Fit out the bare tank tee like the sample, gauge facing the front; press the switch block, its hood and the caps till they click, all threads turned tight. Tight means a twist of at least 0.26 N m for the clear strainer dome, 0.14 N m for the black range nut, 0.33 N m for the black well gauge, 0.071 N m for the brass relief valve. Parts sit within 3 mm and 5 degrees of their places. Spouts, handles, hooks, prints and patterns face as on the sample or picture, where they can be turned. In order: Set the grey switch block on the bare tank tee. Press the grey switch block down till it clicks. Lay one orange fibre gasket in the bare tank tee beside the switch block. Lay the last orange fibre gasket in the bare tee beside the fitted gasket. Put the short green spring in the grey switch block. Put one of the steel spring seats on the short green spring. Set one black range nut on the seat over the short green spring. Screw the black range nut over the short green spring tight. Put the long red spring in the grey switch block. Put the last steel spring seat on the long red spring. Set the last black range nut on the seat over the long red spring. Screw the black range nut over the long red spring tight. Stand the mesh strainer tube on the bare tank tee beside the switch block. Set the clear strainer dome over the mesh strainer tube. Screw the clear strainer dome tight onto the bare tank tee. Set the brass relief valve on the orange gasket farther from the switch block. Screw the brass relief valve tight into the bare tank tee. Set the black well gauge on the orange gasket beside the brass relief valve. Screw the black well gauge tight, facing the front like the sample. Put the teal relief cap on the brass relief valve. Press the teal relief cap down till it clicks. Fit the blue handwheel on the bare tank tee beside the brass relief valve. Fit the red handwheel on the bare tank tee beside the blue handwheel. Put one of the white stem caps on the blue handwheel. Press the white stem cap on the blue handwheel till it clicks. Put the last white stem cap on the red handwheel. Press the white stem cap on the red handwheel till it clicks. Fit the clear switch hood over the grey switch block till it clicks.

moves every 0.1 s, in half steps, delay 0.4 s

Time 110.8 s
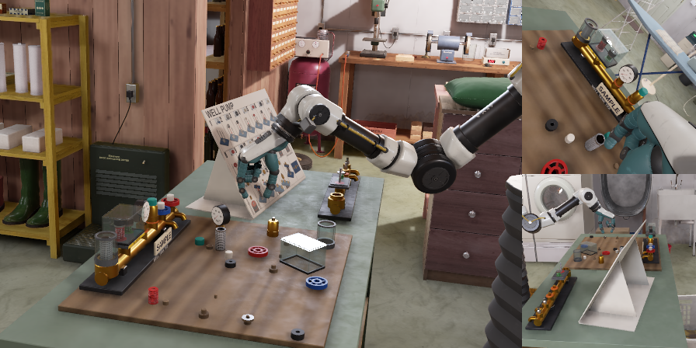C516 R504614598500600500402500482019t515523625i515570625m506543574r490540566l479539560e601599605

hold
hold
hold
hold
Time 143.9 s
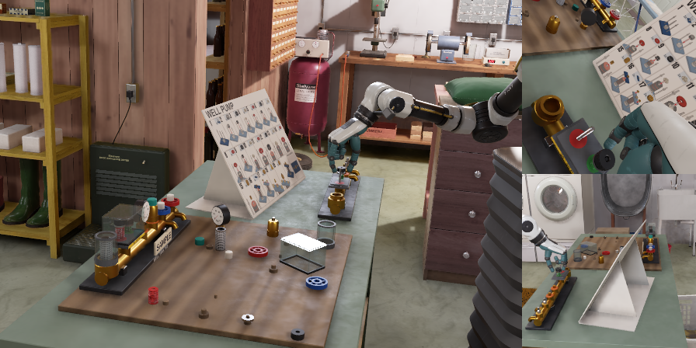C516 R564625694501600501405501468016t515525624i515569626m506543573r490540565l479539559e664590707

R499502497500394500500
R499500497501408498500
R501500496501444498500
hold
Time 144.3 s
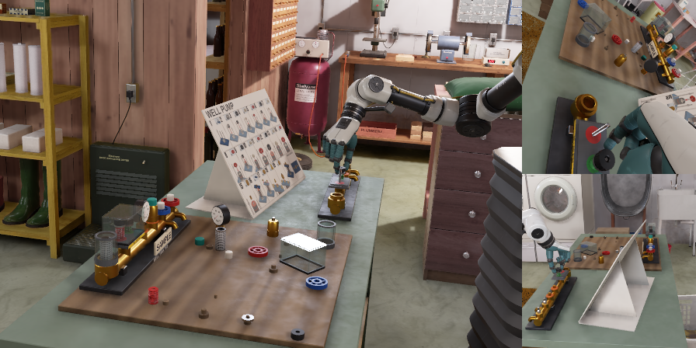C516 R564625695500600501445501416016t515525624i515569626m506543574r490540566l479539560e652589705

hold
hold
hold
hold
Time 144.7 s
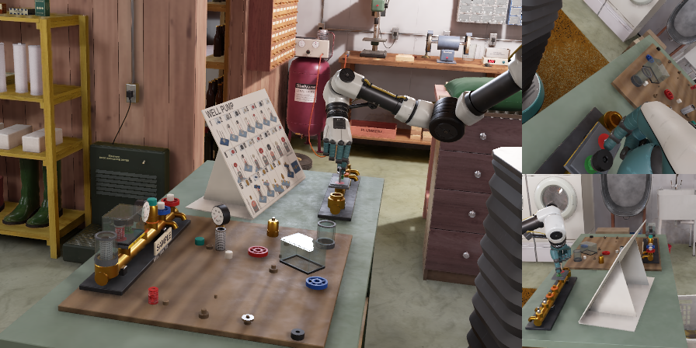C516 R563625694500600500502500400016t515525624i515568626m506543574r490540566l479539560e633590694

Rt500505500i500495500
hold
R501500498500502500500t500505500i500494500
R503500499500508500500t500504500i500494500
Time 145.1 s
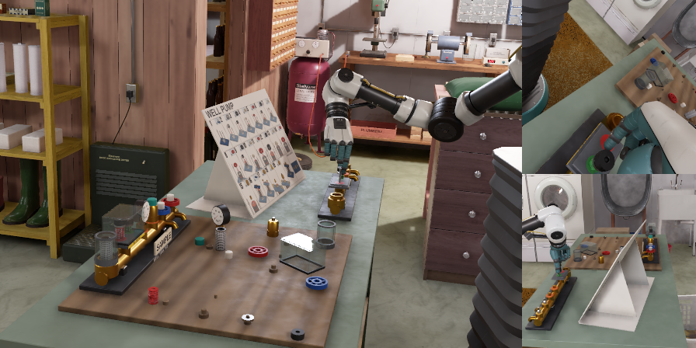C516 R564625695500600501503501400016t515525624i515568626m506543574r490540566l479539560e633589694

R503500499500544500500t500499500i500494500
R503500499500582500500t501513496i502486495m500500499r500500499l500500499
R503500499500604500500t503528489i505472487m500500497r500500497l501500497
R503502499499608502500t505539481i508463478
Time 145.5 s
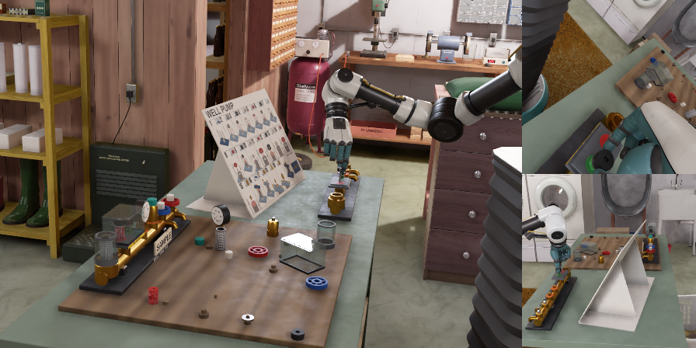C516 R563625694500600501503501400009t515529624i515564626m506543574r490540566l479539560e633590694

R503500499499604502500t506537482m500500497r500500497l501501497
R503500497499598502500t507537482i507462479m500500497r500500497l501500497
R501500498500594500500m500500497
R501500496502592501500m500500497r500500497l500500498
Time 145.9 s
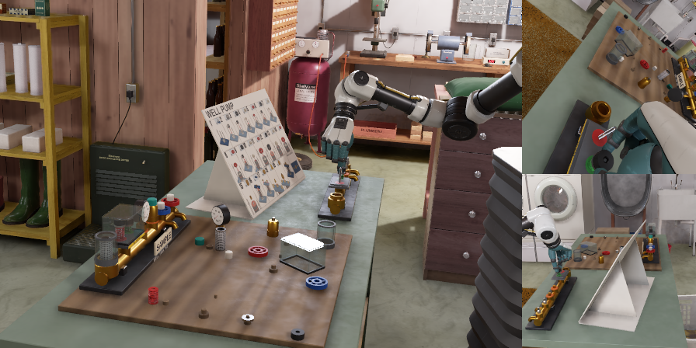C516 R563625694501600501458501409006t514531624i516561626m506544573r490540565l479539559e647590703

R501500496502594501500
R501500498501602503500m500500497r500501497l500500498
R501500498502610501500
R501500498502614501500t508537482m500500497l500501498
